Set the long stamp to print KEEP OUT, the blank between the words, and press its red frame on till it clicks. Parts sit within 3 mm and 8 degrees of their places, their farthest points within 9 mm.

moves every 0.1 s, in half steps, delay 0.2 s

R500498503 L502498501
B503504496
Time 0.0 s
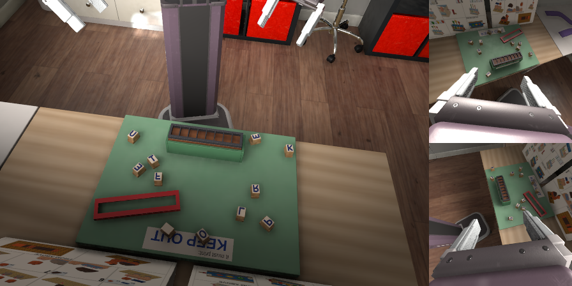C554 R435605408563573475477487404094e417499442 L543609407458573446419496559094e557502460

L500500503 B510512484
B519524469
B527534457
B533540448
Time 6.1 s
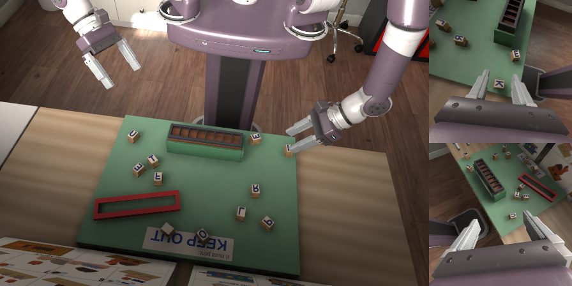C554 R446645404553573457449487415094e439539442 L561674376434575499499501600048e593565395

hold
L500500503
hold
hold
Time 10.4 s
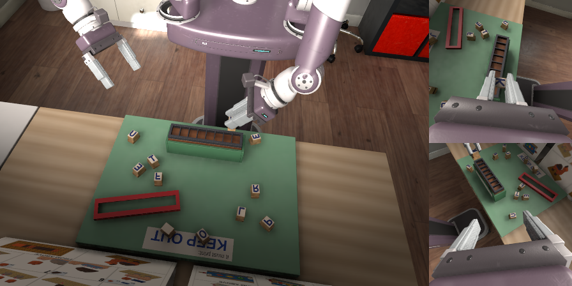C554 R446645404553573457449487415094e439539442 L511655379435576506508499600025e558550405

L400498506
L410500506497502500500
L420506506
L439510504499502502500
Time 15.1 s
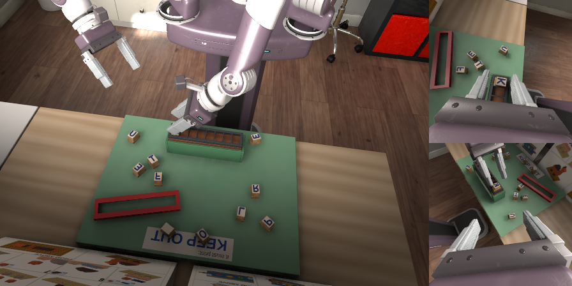C554 R446643402552574457449487415079e442537442 L481658377435576505508501600048e541556405

R525506408502506494500 L572474426500474500500
R525518405503506492500 L579482427500474500500
R523530407504506495500 L585486432500474500500
R524538410505506496500 L591490434498472499500
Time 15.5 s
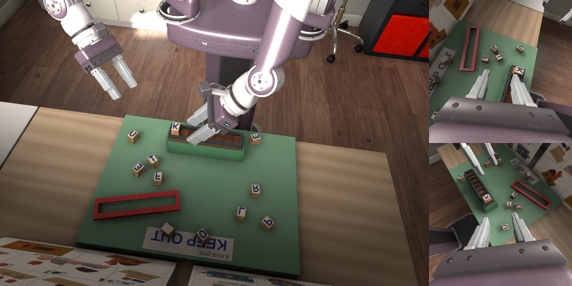C554 R451644383553573458445492417048e444541430 L497652362435575493490500600048e551552402

R523548417507508498500 L595492439498472499500
R522558426506508499500 L595496445500472500500
R517568438504506501500 L599498450500472500500
R512574451504506501500 L597498456498474499500
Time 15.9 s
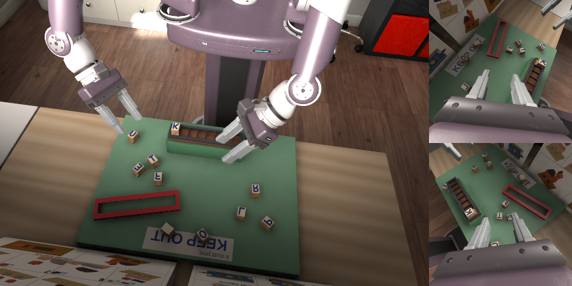C554 R456655364553575460441498419048e444551415 L517650348437575480470500595048e562551400

R509568469 L587498466498476499500
R505558484500502500500 L571498476500480500500
R502542494 L552498485500486500500
R500526500 L532500492498492499500
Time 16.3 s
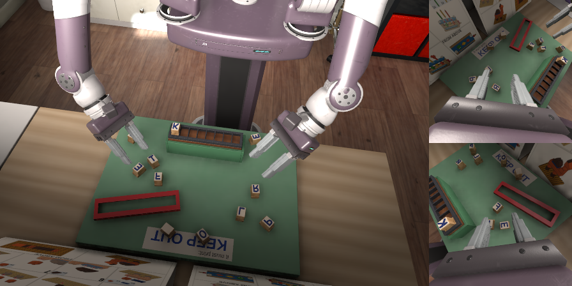C554 R458670356552576461440500420048e443564405 L536650340442575469453500588048e571551399

R499514502 L515500497
hold
hold
hold
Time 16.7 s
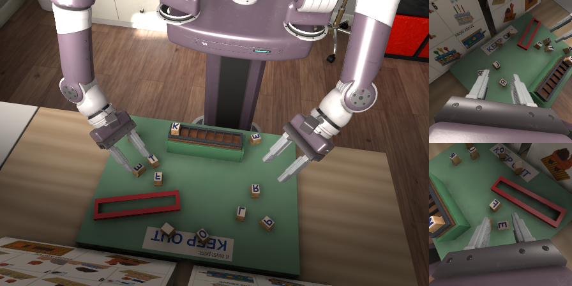C554 R458674356552575460440500420048e442567403 L541650338443575466450501587048e573551399

hold
hold
hold
R502498504
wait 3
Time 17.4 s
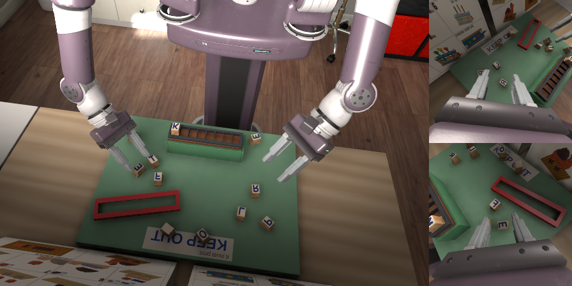C554 R458674356552576460439500420048e442567403 L540650338443575466450501587048e573551399

R502504501500500500489
R502514501
R502520501
R502522501
R502520501
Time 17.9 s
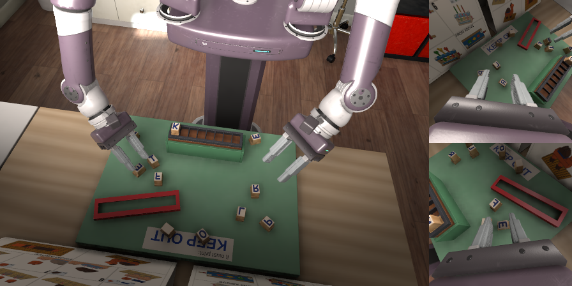C554 R458676356552576460439500420037e442570402 L540650338443575466450501587048e573551399

R502516501
R502510501
R500504503
hold
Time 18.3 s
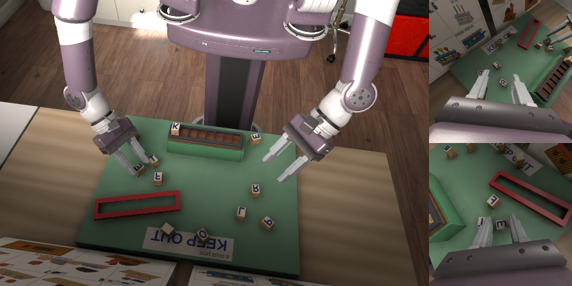C554 R458681356552576460439500420037e441573401 L540650338443575466450501587048e573551399

hold
R502498501500502500484
hold
hold
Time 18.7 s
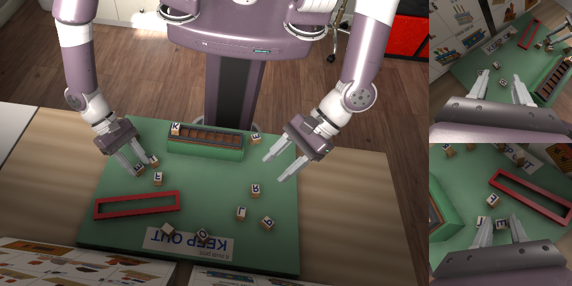C554 R458681356552576460439500421031e441573401 L540650338443575466450501587048e573551399

hold
R502498501500500500496
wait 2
R500484503
R500468503500502500500
R506456505500510500500
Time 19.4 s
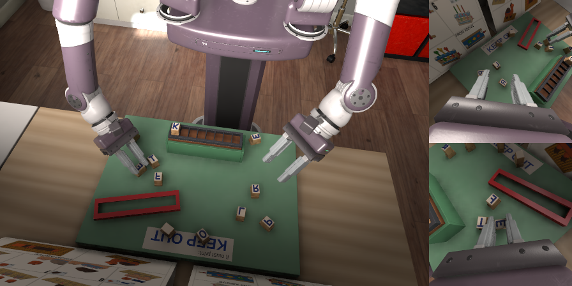C554 R458680356552576460439500421024e442572401 L540650338443575466450501587048e573551399

R511448506500520500500 L500498503
R512450507503528500500
R514460511505532496500
R514468511510534497500
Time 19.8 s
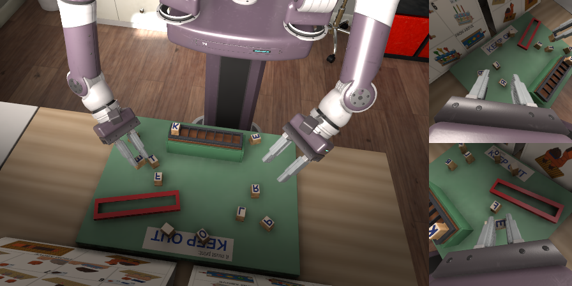C554 R460670357545576453428500431024e446561406 L540650339443575466450501587048e573551399

R514472511514534498500
R516476512517532498500
R514480511517532498500
R514484511517534498500
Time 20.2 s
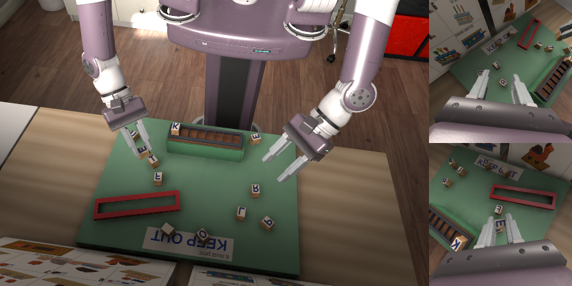C554 R463664359534580450413508452024e453553410 L540650339443575467450501587048e573551399

R513486513517534501500
R511486511516534502500
R511488511515534504500
R511490511516534505500
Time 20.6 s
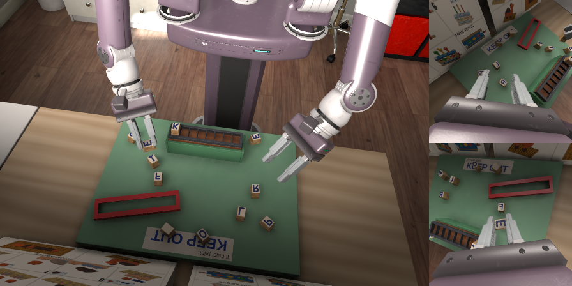C554 R466661361522586453403513478024e461547413 L540650339443575466450501587048e573551399

R511490511515534507500
R510492510514532508500
R510492510511532511500
R508494509510530513500
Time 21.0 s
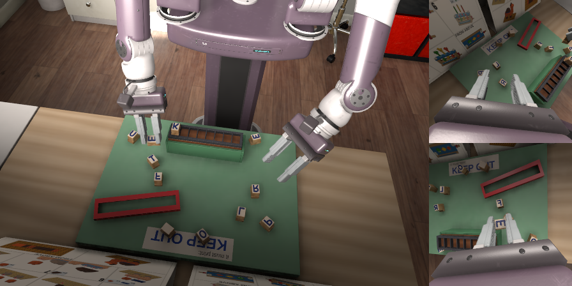C554 R468659363506591460401509505024e470543415 L540650339443575466450501587048e573551399

R509494512509526512500
R509494512504526511500
R509494512502528514500
R507496513499532517500
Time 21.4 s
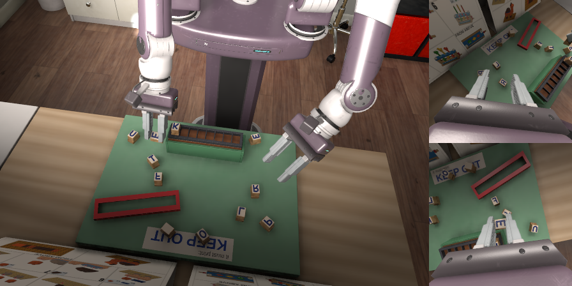C554 R470657364490593465404500527024e477546423 L540650339443575467450501587048e573551399

R509494512497534518500
R510494513492532517500
R511494516491534515500
R511492516490534513500e526506495 Le499500502
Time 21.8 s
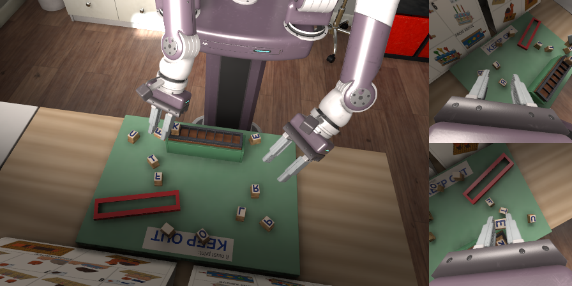C554 R472656367470590468414489550024e484551430 L540650338443575467450501587048e573551399

R512492514490534510500e527502488
R512496514490536510500
R512496517488536509500
R514494518490536507500
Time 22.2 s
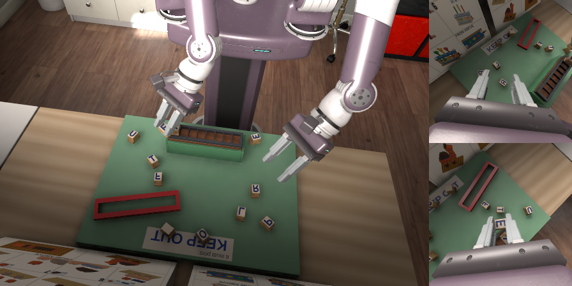C554 R475655370454584471431487572024e489553429 L540650338443575467450501587048e573551399

R512494517491536505500
R515498517491536505500
R515498517489536504500
R514498518489536504500
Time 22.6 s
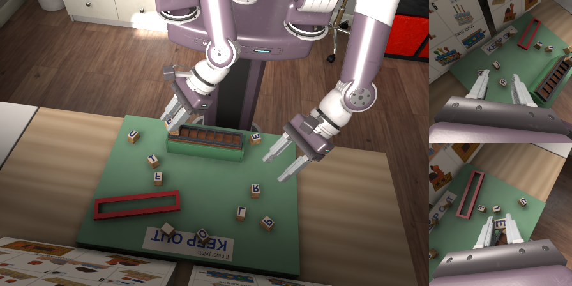C554 R478654373443580479454491589024e494556427 L540650339443575466450501587048e573551399

R514498518489536504500
R515500517489536504500
R517502518492538504500
R515504517496536502500
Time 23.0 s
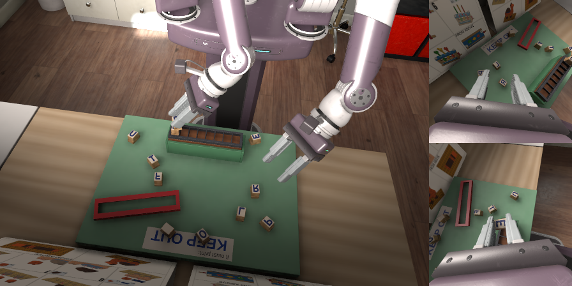C554 R482654377436576489481498598024e498559425 L540650339443575466450501587048e573551399

R513506515497532500500
R510508513498526499500
R507508510500520500500
R505508506500514500500
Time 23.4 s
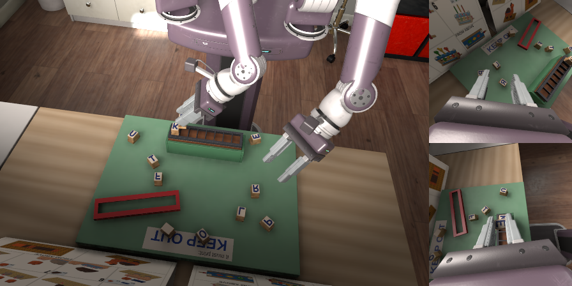C554 R485656380435576503506500600024e501563420 L541650338443575466450501587048e573551399

R502506504
R499504504498502499500
hold
hold
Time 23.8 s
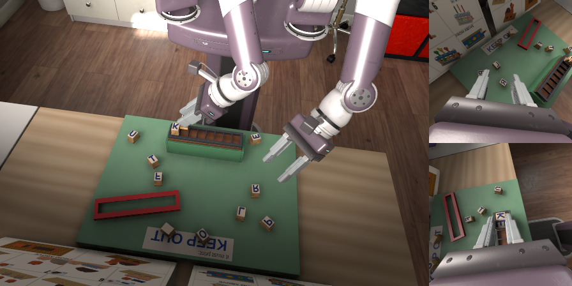C554 R486658380435576507512501599024e502564419 L541650338443575466450501587048e573551399

hold
hold
hold
R497500500
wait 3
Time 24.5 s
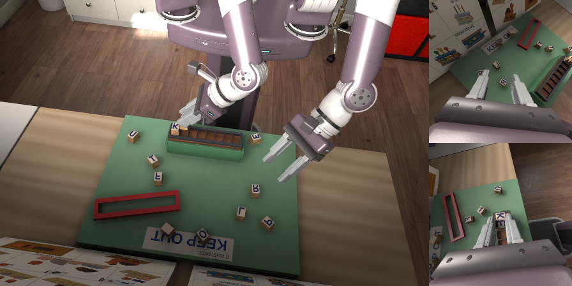C554 R486658380435576507512501599024e502564419 L541650338443575466450501587048e573551399

hold
hold
R500498503500502500500
hold
R499498502
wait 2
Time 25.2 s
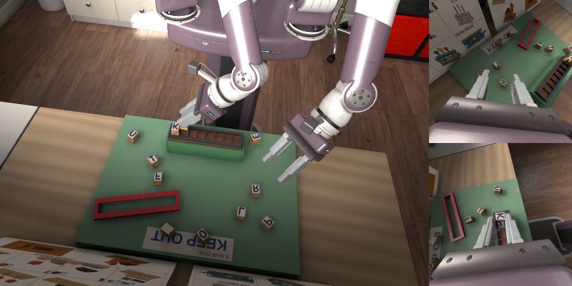C554 R486658380435576508513501599024e502564419 L541650338443575466450501587048e573551399

R499504502
R497510500
R496516499
R497520500
R499518502
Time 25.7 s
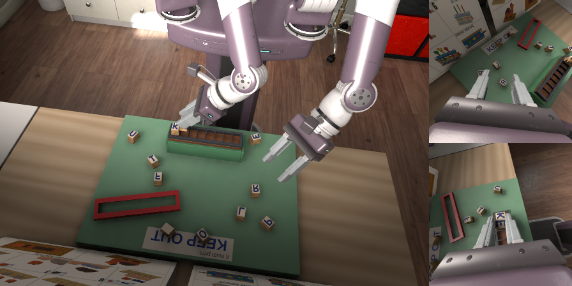C554 R485660380435576508513501599024e502566418 L541650339443575466450501587048e573551399

R499516502
R499514502
R499514502
R499512502
